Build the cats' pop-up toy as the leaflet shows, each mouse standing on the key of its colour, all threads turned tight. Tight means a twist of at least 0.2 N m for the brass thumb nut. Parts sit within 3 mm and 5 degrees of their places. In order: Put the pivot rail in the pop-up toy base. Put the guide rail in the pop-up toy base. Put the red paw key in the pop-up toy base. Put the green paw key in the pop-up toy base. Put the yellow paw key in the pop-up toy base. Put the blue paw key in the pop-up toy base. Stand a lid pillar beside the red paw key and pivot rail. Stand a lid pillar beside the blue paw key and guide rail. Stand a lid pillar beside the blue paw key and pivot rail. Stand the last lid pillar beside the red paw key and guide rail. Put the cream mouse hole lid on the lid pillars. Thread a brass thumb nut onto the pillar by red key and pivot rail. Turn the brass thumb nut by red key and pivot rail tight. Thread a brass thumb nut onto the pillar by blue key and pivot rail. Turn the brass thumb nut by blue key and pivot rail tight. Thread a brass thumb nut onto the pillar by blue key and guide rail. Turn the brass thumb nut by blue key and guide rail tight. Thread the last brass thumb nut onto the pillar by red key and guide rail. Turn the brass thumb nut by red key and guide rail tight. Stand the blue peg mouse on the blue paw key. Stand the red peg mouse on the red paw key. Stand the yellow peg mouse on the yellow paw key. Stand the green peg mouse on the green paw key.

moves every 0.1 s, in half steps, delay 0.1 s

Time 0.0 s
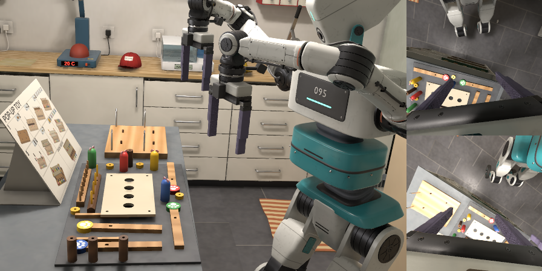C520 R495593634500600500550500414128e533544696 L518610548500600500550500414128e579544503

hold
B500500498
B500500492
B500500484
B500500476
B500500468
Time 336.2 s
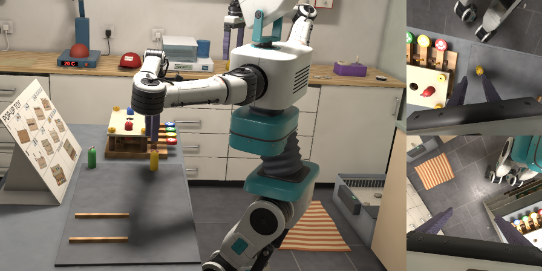C520 R534593765500600500454500411128e607544767 L463639625499600500548501412041e465581551

L512508484500482497500
hold
L501500498
hold
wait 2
L500514500
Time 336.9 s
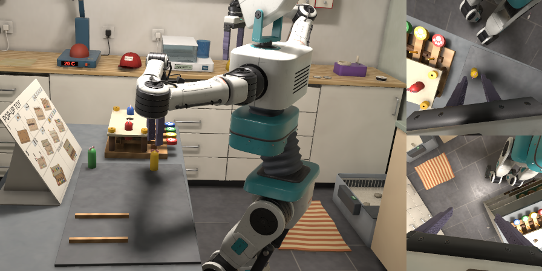C520 R534593765500600500454500411128e607545767 L465641622500600500558500419041e469582547

L501532498
L500552497
L498562499
L500552500
L500532500
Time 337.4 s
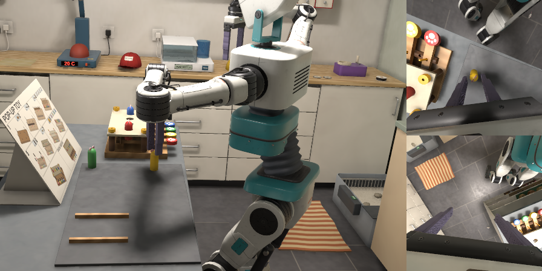C520 R534593765500600500454500411128e607544767 L465651622501600500558500419041e469585547

L500514500
hold
hold
hold
L500500500499500502460
L500500500499500502460
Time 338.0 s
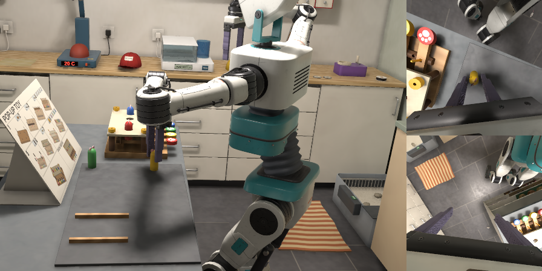C520 R534593765500600500454500411128e607544767 L465655622500600500558500419041e469587547

L500500500500500500460
L500500500500500500464
hold
hold
L500494500
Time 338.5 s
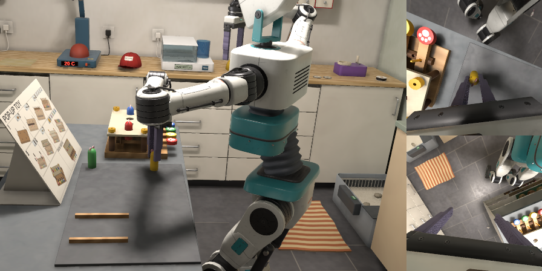C520 R534593765500600500454500411128e607544767 L465656622500600500558500419026e469587547

L499482504500502500500
L493462512500508500500
L486440525500518500500
L478426538500530500500e468472541
L470420555500542500500
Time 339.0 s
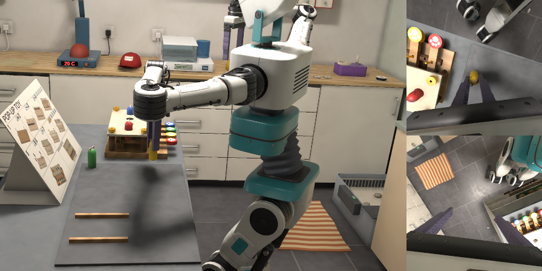C520 R534593765500600500454500411128e607544767 L463645626500600500550500413026e467585550

L464416566500550500500
L461416571500554500500
L457426578500560500500
L454442586500566500500e473456590
L450460591502570501500e482454589
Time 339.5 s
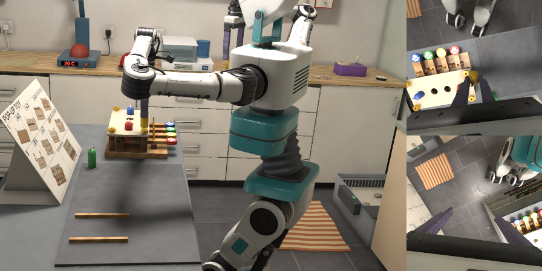C520 R534593765500600500454500411128e607544767 L453623645501600500499500400026e456576570

L446476592503572502500e489460590
L450496588500566503500e494476584
L456514577502556504500e495494575
L465536559503546502500
L474556540502532501500
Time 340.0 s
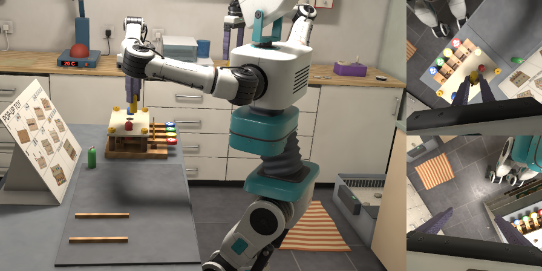C520 R534593766500600500454500411128e607544767 L440621668501600499442500418026e453568595

L482556524500520503500
L490544513500512503500
L495526506
L499512502
L500502500
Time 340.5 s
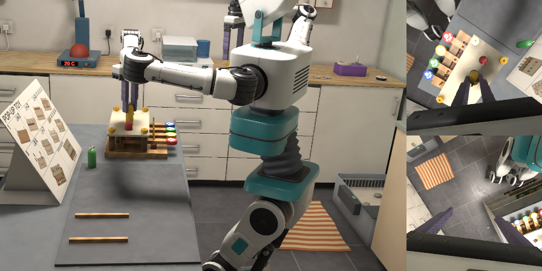C520 R534593765500600500454500411128e607544767 L437632673500600500431499427026e453573601

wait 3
L500502500
L499506502
L499510502
L500512500
L500512500
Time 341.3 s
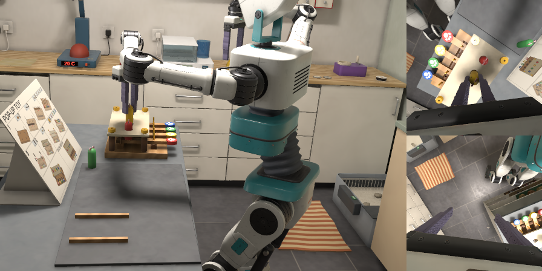C520 R534593765500600500454500411128e607544767 L437633674500600500431499427026e452574601

L500510500
L500510500
L500510500
L500510500
L500510500
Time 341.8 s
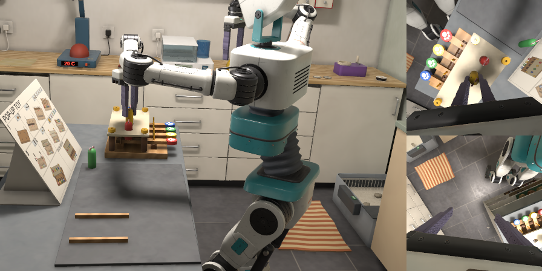C520 R534593765500600500454500411128e607544767 L437636674500600500431499427026e452576601

L500510500
L500510500
L500512500
L500512500
L500510500
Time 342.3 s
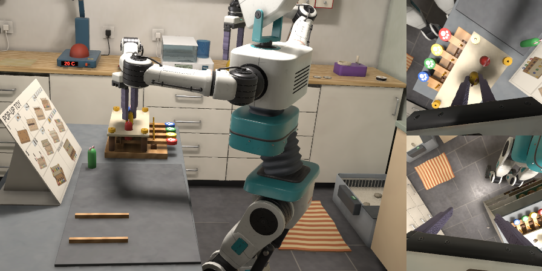C520 R534593765500600500454500411128e607544767 L437639674500600500431499427026e452577600

L500510500
L500510500
L500510500
L500510500
L500510500
